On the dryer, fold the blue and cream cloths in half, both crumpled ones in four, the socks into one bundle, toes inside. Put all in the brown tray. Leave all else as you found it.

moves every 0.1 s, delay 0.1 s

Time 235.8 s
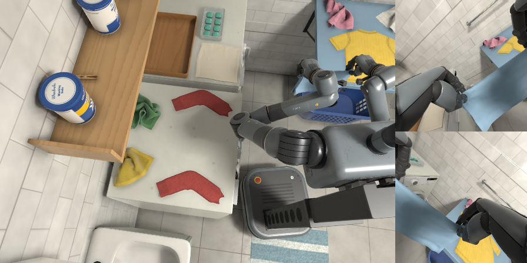C570 R670759413499599517495483598002t513541622i524558625m506561626r487551621e707778325 L620759410499599517506517402000t520457621i525439626m506443625r487449621e547761347

B500500473
L499501498 B500500481
B500500488
R498501499 L498501498
hold
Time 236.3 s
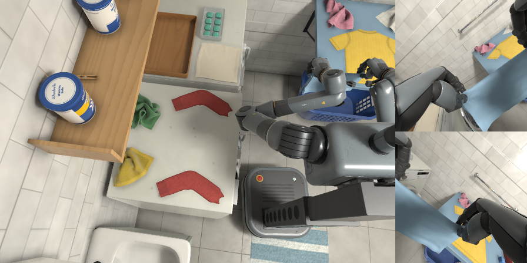C570 R680759410500599517503483598002t513541622i524558625m506561626r487551621e710778318 L630759411500598517498517402000t520457621i525439626m506443625r487449621e552761355

hold
L500501499
hold
hold
L500500498500500500500
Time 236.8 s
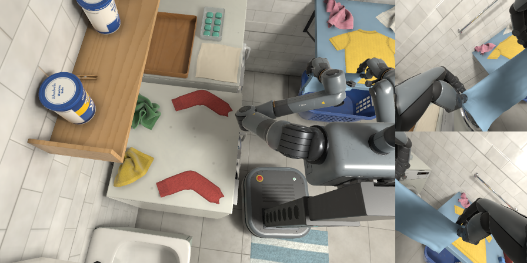C570 R679759410500599517503483599002t513541622i524558625m506561626r487551621e710778318 L629759411501598517498517402000t520457621i525439626m506443625r487449621e552761355

hold
hold
hold
L500501499
hold
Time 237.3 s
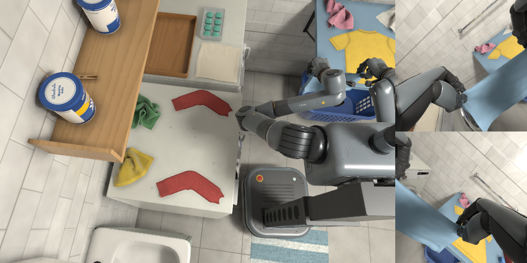C570 R679759410500599517503483599002t513541622i524558625m506561626r487551621e710778318 L629759411501599517498517401000t520457621i525439626m506443625r487449621e552761355

hold
B507500500
B518500500
B532500500
R500503504 B543500500
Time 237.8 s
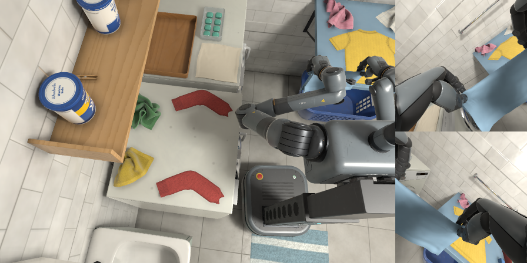C570 R680758413500598518503482598002t513541622i524558625m506561626r487551621e710778321 L630758414501598518498518402000t520457621i525439626m506443625r487449621e552761359

B552500500
B558500500
B562500500
B564500500
B562500500
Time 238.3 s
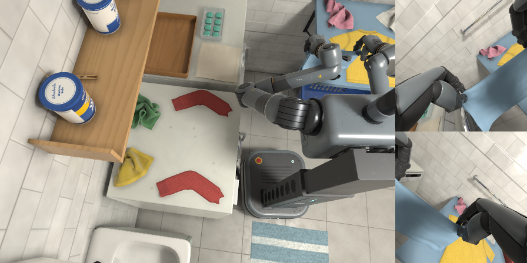C570 R680757442500598518503482598002t513541622i524558625m506561626r487551621e710778352 L630758443501598518498518402000t520457621i525439626m506443625r487449621e553761388

B557500500
B549500500
B538500500
B526500500
B513500500
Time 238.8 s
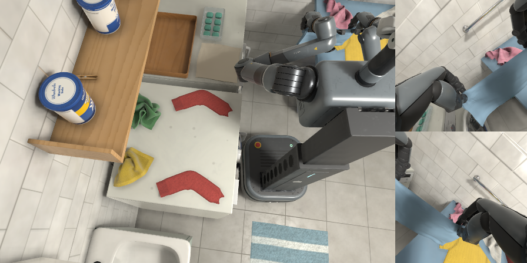C570 R681758471500599517503483598002t513541622i524558625m506561626r487551621e711778381 L631759472501599517498517401000t520457621i525439626m506443625r487449621e554761416

B504500505
B500500516
B499500533
L498501499 B499500550
R498502502 L497502502 B500500562
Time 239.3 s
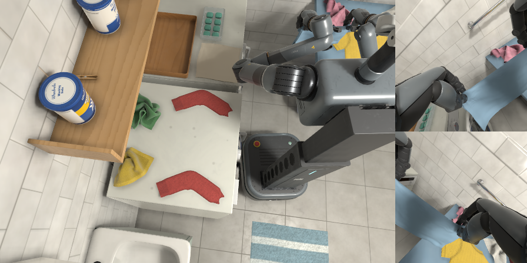C570 R676758474499598517498483598002t513541622i524558625m506561626r487551621e709778388 L626758473500598517503517402000t520457621i525439626m506443625r487449621e551761416

R497502502 L497502501 B501500567
B500500569
B500500568
B500500563
B500500553
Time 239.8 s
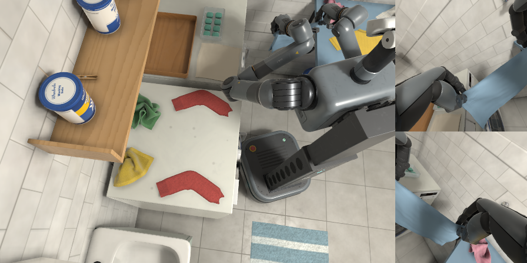C570 R641758481495599516472483594002t514541622i524558625m506561626r487551621e699778405 L594759467495598517529517406000t520457621i525440626m506442625r487449621e538761393

L500501501 B500500538
R502501500 B500500522
hold
R503501500 L503501500 B500500500
L502501500 B500500501
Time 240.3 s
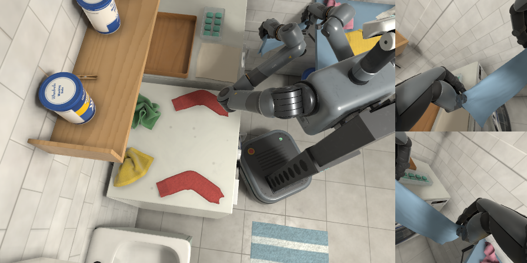C570 R628758481493599516462483591002t515541622i524558625m506561626r487551621e692778413 L582759462494598516538517409000t519457621i525440626m506442625r487449621e534761381

B500500504
B500500507
B500500509
B500500511
B500500512
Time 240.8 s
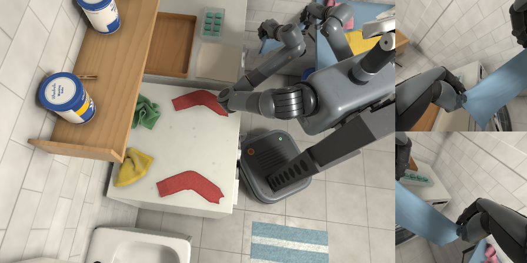C570 R626759481493599516461483590002t515541622i524558625m506561626r487551621e691778413 L581759461493599516540517410000t519457621i525440626m506442625r487449621e534761380

B500500513
B500500513
B500500514
Rt506526487 B500500515
B500500517
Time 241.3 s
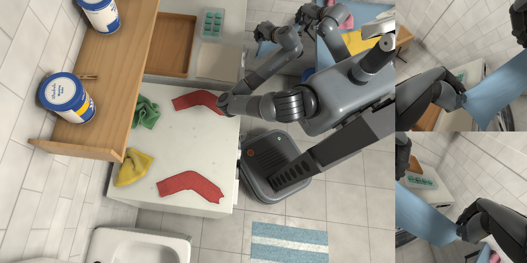C570 R620759481492599515456483588002t515541622i524558625m506561626r487551621e688778416 L576759458492599516544517412000t519457621i525440626m506442625r487449621e533761375

B500500517
B500500518
Lt502477489 B500500517
B500500518
B500500517
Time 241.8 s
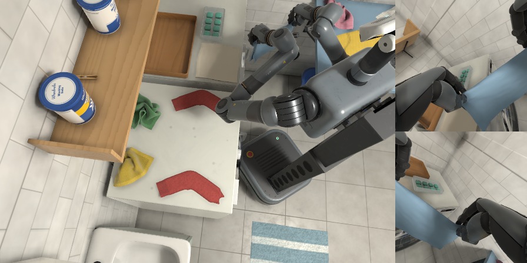C570 R612758480491599515451483585002t515541622i524558625m506561626r487551621e684778419 L569759454491599515550517415000t519457621i525440626m506442625r487449621e532761368

B500500517
Lm500511495 B500500517
B500500517
Lr500501500 B500500516
B500500515
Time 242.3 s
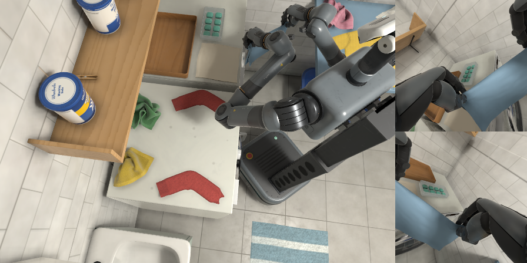C570 R604758478490599514445483582002t515541622i524558625m506561626r487551621e680778422 L563759450491599514555517419000t519457621i525440626m506442625r487449621e531761361

B500500514
B500500513
B500500511
B500500510
B500500508
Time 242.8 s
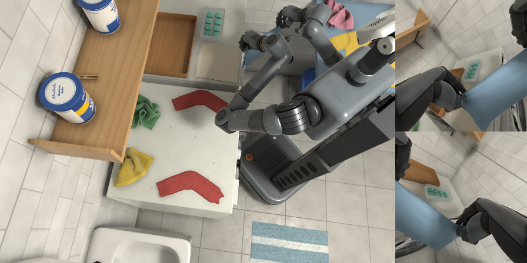C570 R598758476490599514441483579002t515541622i524558625m506560626r487551621e676778425 L558759446490599514559517421000t519457621i525440626m506442625r487450621e531761356

B500500507
B500500505
B500500504
hold
hold
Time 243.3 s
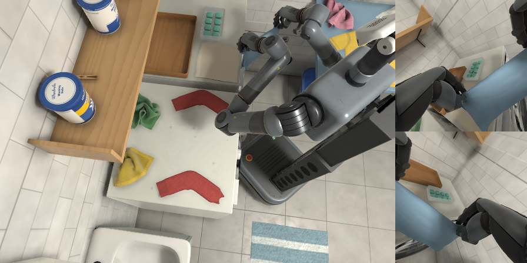C570 R595758475489599513440483578002t516541622i524558625m506560626r487551621e675778426 L556759445490599514561517423000t519457621i525440626m506442625r487450621e531761354

B500500500
B500500501
B500500502
B500500502
B500500503
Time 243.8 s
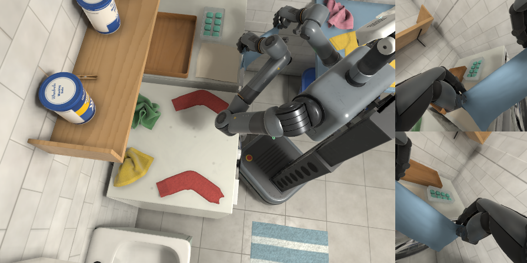C570 R595758475489599513439483578002t516541622i524558625m506560626r487551621e675778426 L556759444489599514561517423000t518457621i525440626m506442625r487450621e531761353

B500500504
B500500505
B500500505
B500500505
B500500506
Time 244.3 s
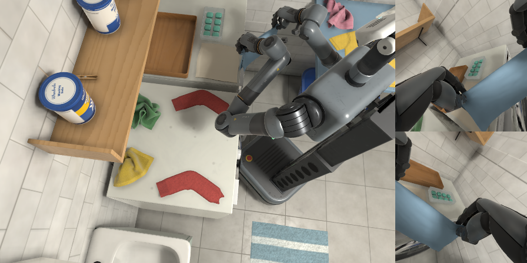C570 R593758475489599513438483577002t516541622i524558625m506560626r487551621e674778426 L554759443489599514562517424000t518457621i525440626m506441625r487450621e531761352

B500500506
B500500507
B500500507
B500500508
B500500509
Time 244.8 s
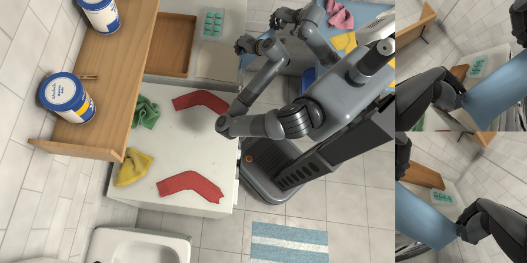C570 R591758474489599513437483576002t516541622i525558625m506560626r487551621e672778427 L553759441489599513564517425000t518457621i525440626m506441625r487450621e531761349

B500500512
B500500516
B500500519
B500500523
L499501499 B500500527
B500500531
B500501533
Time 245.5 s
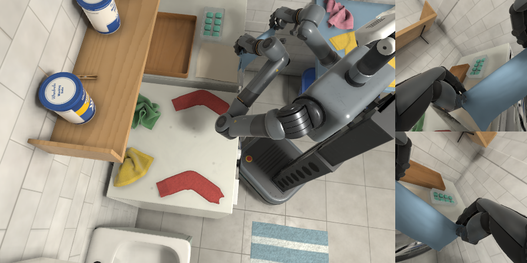C570 R590759474489599513436483575002t516541622i525558625m506560626r487551621e672778428 L552759441489598513564517425000t518457621i525440626m506441625r487450621e531761349

B499501535
B498502537
R500500499 B497503539
B497503541
B497504544
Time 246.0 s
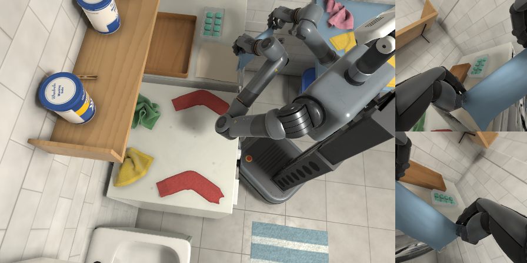C570 R588759474489599513435483574002t516541622i525558625m506560626r487551621e671778429 L551759441489599513565517426000t518457621i525440626m506441625r487450621e531761349

R500501499 B496504547
B496504550
B496504553
B496505555
R500501500 B495505557
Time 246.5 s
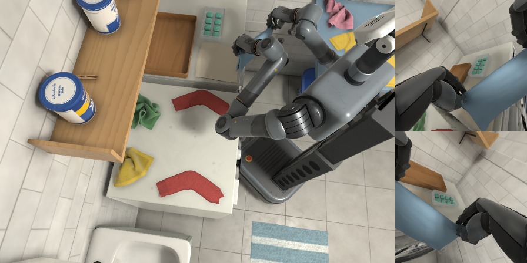C570 R587758474488599513435483574002t516541622i525558625m506560626r487551621e670778430 L550759441489599513566517427000t518457621i525440626m506441625r487450621e531761348

B495506559
L500500499 B494506560
B494506562
L500501499 B494507563
B493507565
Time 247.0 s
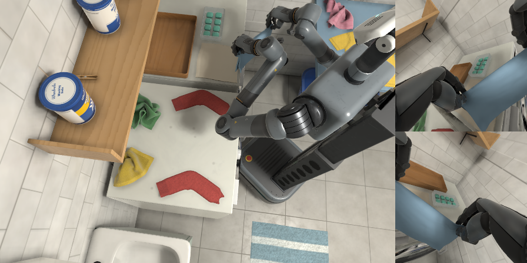C570 R586759475488599513434483573002t516541622i525558625m506560626r487551621e669778431 L550759441489599513566517427000t518457621i525440626m506441625r487450621e531761348

L500501499 B493507566
B493507567
B493508568
B492508568
B492508569
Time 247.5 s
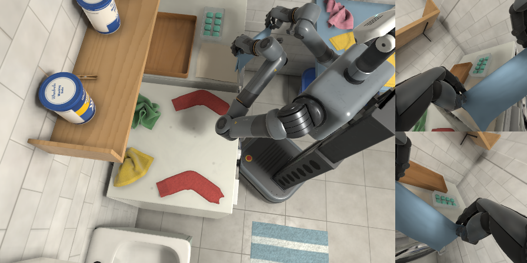C570 R586759475488599513434483573002t516541622i525558625m506560626r487551621e669778432 L549759441489599513567517428000t518457621i525440626m506441625r487450621e531761348

hold
hold
hold
B492508574
R500501499 B492508588
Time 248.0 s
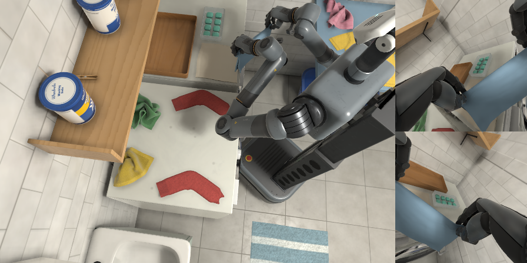C570 R586759475488599513434483573002t516541622i525558625m506560626r487551621e669778432 L549759441489599513567517428000t518457621i525440626m506441625r487450621e531761348

L499501499500499500500 B492508608
R499501500500499500500 B491509630
L499501500 B489512650
R499501500 B486515666
L500501499 B482520675
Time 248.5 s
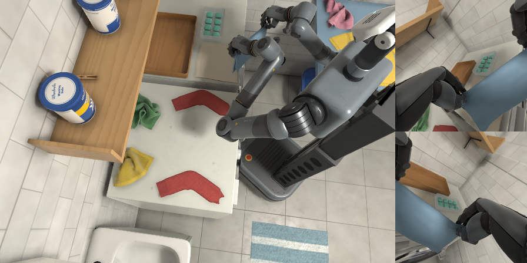C570 R579759476488599512430483569002t516541622i525558625m506560626r487551621e665778437 L545759440488599512571517432000t518457621i525440626m506441626r487450621e532761346

L501501500i498521491 B499501497
hold
hold
R509499499
hold
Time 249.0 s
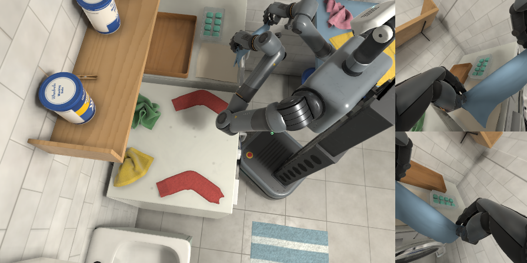C570 R585759480488599512431483571002t516541622i525558625m506560626r487551621e669778438 L549759445488599512569517430000t518457621i525440626m506441626r487450621e534761351

L490504499
hold
hold
hold
hold
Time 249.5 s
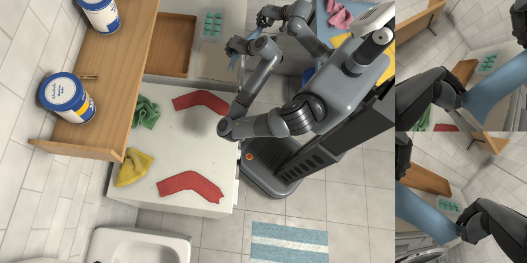C570 R577759478488599511428483567002t516541622i525558625m506560626r487551621e664778441 L543759441488599512573517433000t518457621i525440626m506441626r487450621e534761347

B500500501
hold
R497502501 L498502501
hold
R502500499
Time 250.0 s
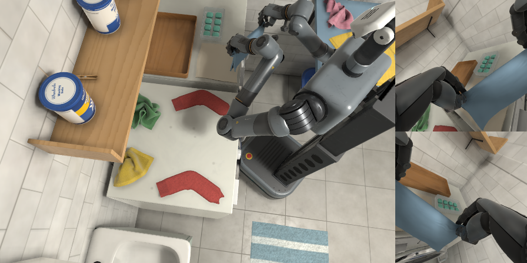C570 R578759478488599512428483568002t516541622i525558625m506560626r487551621e664778441 L544759442488599512572517433000t518457621i525440626m506441626r487450621e533761348

R502500499 L501500499
B499500499
B500500495
B500500491
B500500490
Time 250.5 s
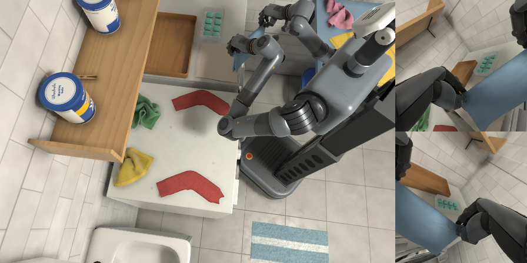C570 R579758478487599512429483568002t516541622i525558625m506560626r487551621e665778441 L544759442488599512572517433000t518457621i525440626m506441626r487450621e533761348

B500500501
R500501499 L500501499
R497501498 L498501498
hold
R501501501
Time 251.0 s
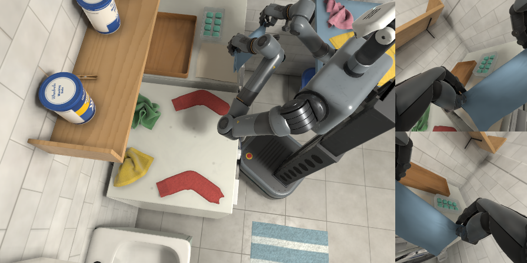C570 R579759478487599512429483568002t516541622i525558625m506560626r487551621e665778441 L545759442488599512572517432000t518457621i525440626m506441626r487450621e533761348

L502501501
L502501501
hold
hold
hold
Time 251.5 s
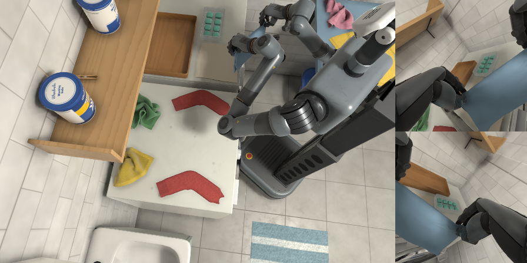C570 R579759478487599512429483568002t516541622i525558625m506560626r487551621e665778441 L545759442488599512572517432000t518457621i525440626m506441626r487450621e533761348

R501501500
hold
hold
hold
hold
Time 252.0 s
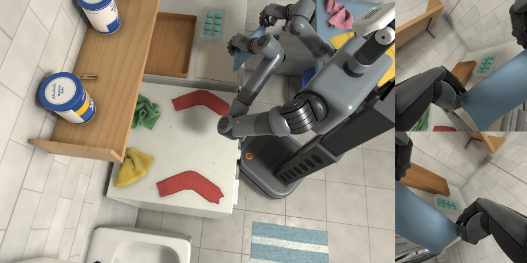C570 R579759478487599512429483568002t516541622i525558625m506560626r487551621e665778440 L545759442488599512572517432000t518457621i525440626m506441626r487450621e533761349

hold
hold
hold
hold
hold
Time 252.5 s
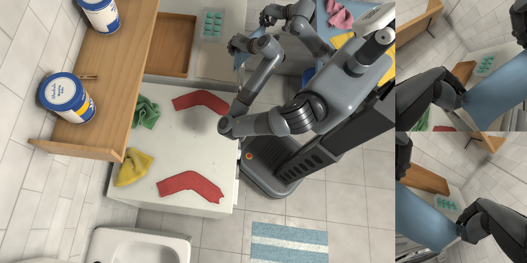C570 R579759478487599512429483568002t516541622i525558625m506560626r487551621e665778440 L545759442488599512572517432000t518457621i525440626m506441626r487450621e533761349

hold
hold
hold
hold
hold
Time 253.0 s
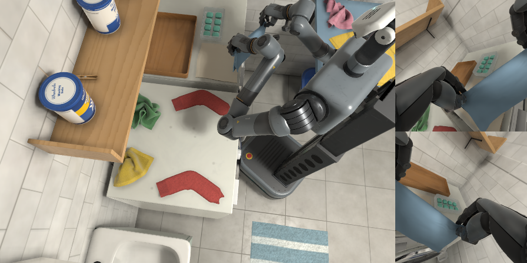C570 R579759478487599512429483568002t516541622i525558625m506560626r487551621e665778440 L545759442488599512572517432000t518457621i525440626m506441626r487450621e533761349

hold
B500500501
hold
hold
B500500502
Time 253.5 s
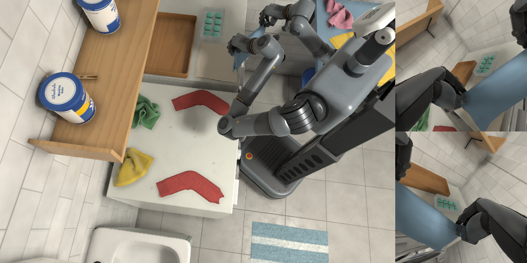C570 R579759478487599512429483568002t516541622i525558625m506560626r487551621e665778440 L545759442488599512572517432000t518457621i525440626m506441626r487450621e533761348

hold
B499500503
B499500503
B499500504
B500500505
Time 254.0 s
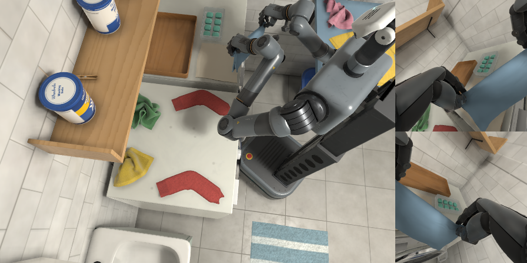C570 R579759477487599512428483568002t516541622i525558625m506560626r487551621e665778441 L545759441488599512572517433000t518457621i525440626m506441626r487450621e534761348

B499500506
B499500506
B499500506
B499500506
B499500506
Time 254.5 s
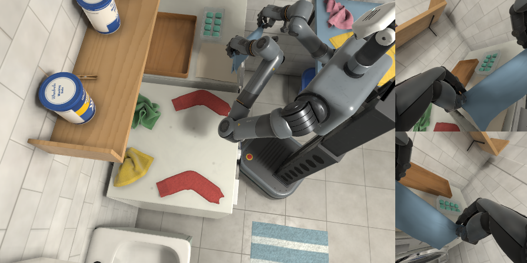C570 R577759476487599511427483566002t516541622i525558625m506560626r487551621e663778441 L543759439487599512573517434000t518457621i525440626m506441626r487450621e534761345

B499500507
B499500508
B499500508
B498500512
B497500515
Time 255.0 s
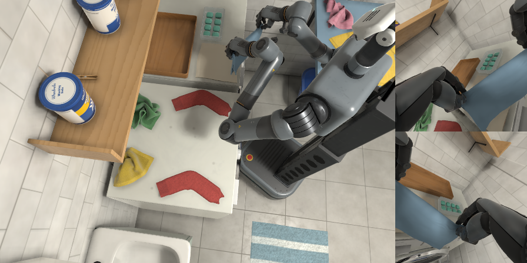C570 R575759475487599511426483565002t516541622i525558625m506560626r487551621e663778441 L542759438487599511574517435000t518457621i525440626m506441626r487450621e535761344

B497500519
B497500523
B497500527
B497500531
B496500535
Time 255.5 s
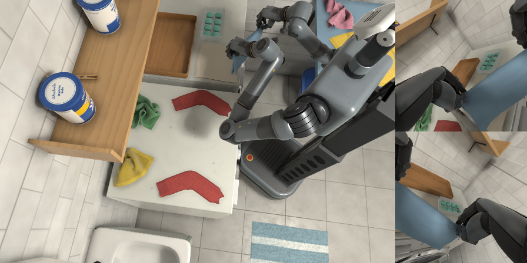C570 R576759475487599511426483565002t516541622i525558625m506560626r487551621e663778441 L543759437487599511574517435000t518457621i525440626m506441626r487450621e535761343

R500500499 B495500539
R500500499 L500500499 B495500543
B494500547
L500501499 B494500550
B493500554
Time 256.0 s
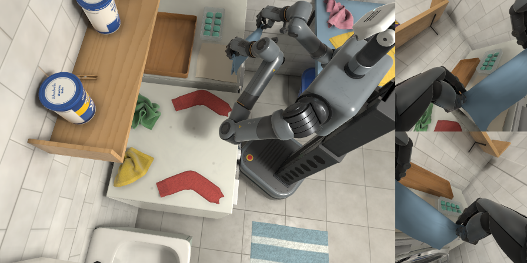C570 R576758475487599511426483565002t516541622i525558625m506560626r487551621e663778441 L543759437487599511574517435000t518457621i525440626m506441626r487450621e535761343

L500501499 B493500558
R500501499 B492500561
B491499564
B489499567
B489500569
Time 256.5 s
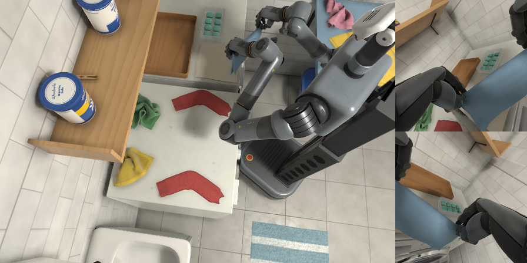C570 R575759475487599511426483565002t516541622i525558625m506560626r487551621e662778441 L542759437487599511575517436000t518457621i525440626m506441626r487450621e535761343

B488500571
B487500573
B486500575
R500501500 B486501577
B485501579
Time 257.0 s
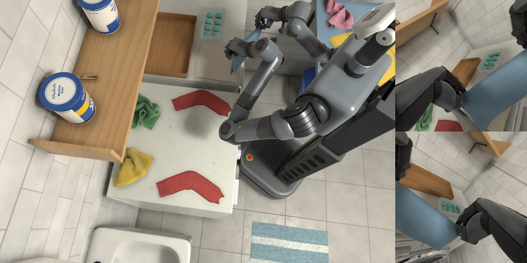C570 R574759475487599511426483565002t516541622i525558625m506560626r487551621e662778442 L542759437487599511575517436000t518457621i525440626m506441626r487450621e535761343

B485501580
B484501581
L500501499 B484502582
B483502582
B483502583
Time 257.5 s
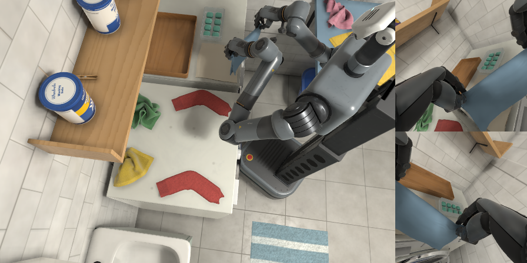C570 R573759475487599511425483564002t516541622i525558625m506560626r487551621e661778442 L541759437487599511575517436000t518457621i525440626m506441626r487450621e535761343

hold
B483502584
hold
B482502588
R500500499 B480502602
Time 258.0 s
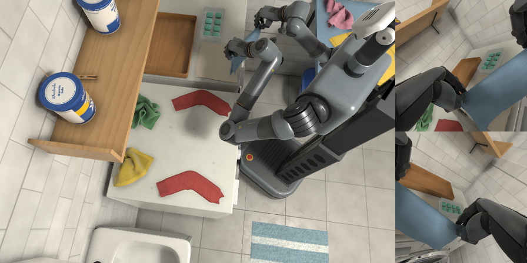C570 R573759475487599511425483564002t516541622i525559625m506560626r487551621e661778442 L541759437487599511575517437000t518457621i525440626m506441626r487450621e535761343

R500500499500499500500 L500500499500499500500 B476501620
B473502635
R500501500 L500501500 B470503642
R500501499 L500501499 B468504640
R501500499 L501500499 B500500499
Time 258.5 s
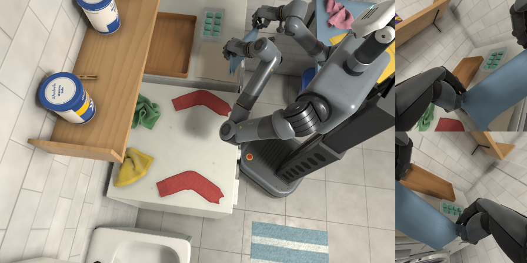C570 R570759475487599510423483562002t516541622i525559625m506560626r487551621e659778445 L539759436487599511577517439000t518457621i525440626m506441626r487450621e536761342

L501500499
hold
hold
hold
R496502499
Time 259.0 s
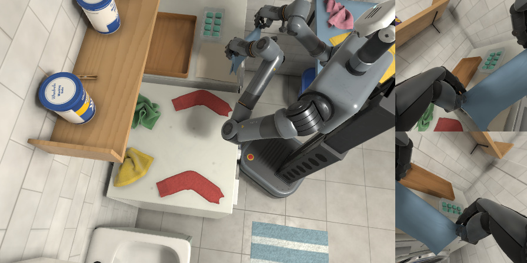C570 R574759475486599510424483562002t516541622i525559625m506560626r487551621e661778444 L542759437487599510577517438000t518457621i525440626m506441626r487450621e537761342

hold
hold
hold
hold
B500500501
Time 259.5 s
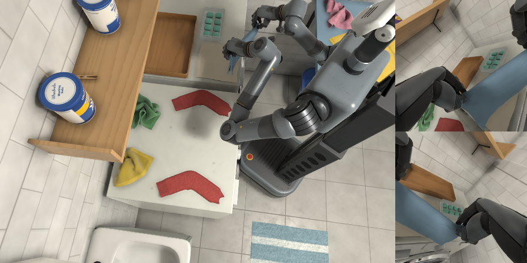C570 R571759476487599510423483562002t516541622i525559625m506560626r487551621e659778445 L540759437487599511577517439000t518457621i525440626m506441626r487450621e536761342

hold
R499502501
L500501500
hold
hold
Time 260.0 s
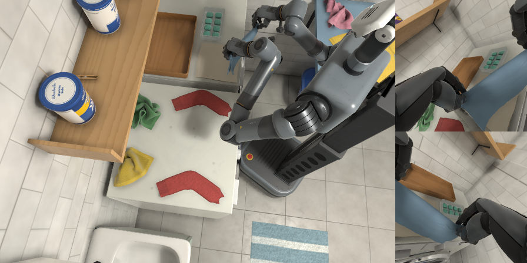C570 R571759475487599510423483562002t516541622i525559625m506560626r487551621e659778445 L539759437487599511577517439000t518457621i525440626m506441626r487450621e536761342

L500501500 B500500498
B501500494
B501500490
B501500490
B500500502
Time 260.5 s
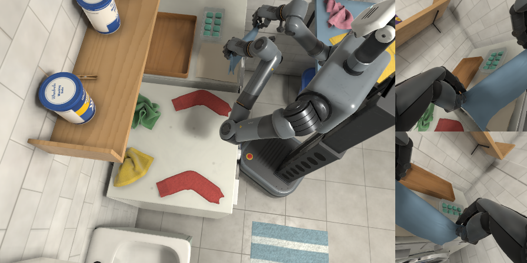C570 R572759476487599511424483563002t516541622i525559625m506560626r487551621e660778445 L540759438487599511577517438000t518457621i525440626m506441626r487450621e535761344

R500501499 L500501499
R498501498 L498501497
hold
R500501500 L500501501
R502501502 L502501503
